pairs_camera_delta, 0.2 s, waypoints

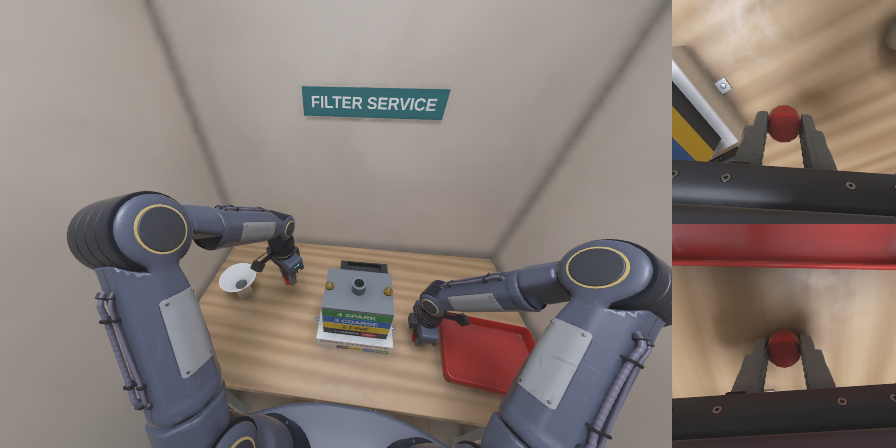R 259 357 710, 1 76 65, -12 64 -76, 30. L -151 173 719, 0 76 65, -75 -43 50, 29. Base. Camera 1539, 0 -76 -65

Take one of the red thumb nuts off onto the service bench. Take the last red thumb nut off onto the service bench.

R: position x=+0 y=+6 z=+5 rotation rx=+0.3 ry=-0.1 rz=-0.2 grip=-7 | L: position x=-5 y=+28 z=+26 rotation rx=+0.2 ry=+16.4 rz=+14.0 grip=-6 | base forward=+0 left=+0 turn_left=+0.0
